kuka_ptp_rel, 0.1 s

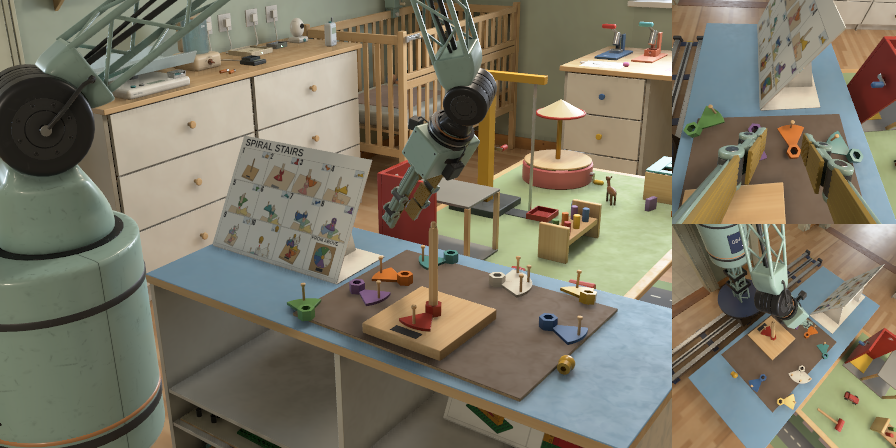R joints 23 54 104 -126 -43 32, 778 -117 204, 12 54 -83, 98 -22 1, 54. Torso joints 245. Camera -589 -1068 839, 71 60 -37, 63 -78 -4

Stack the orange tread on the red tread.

PTP_REL {A1 -0.42, A2 0.87, A3 -1.70, A4 -2.80, A5 -1.70, A6 -0.88}
